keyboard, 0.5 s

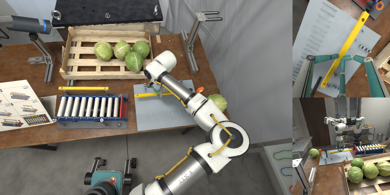R 95 772 386, 0 100 0, -12 0 99, 9, tips 0 -14 198, 5 8 196, -4 8 197. Base. Camera 868, 3 91 41, 100 -3 0

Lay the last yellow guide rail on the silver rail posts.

> a83 r66 s35 k1 e2 x9
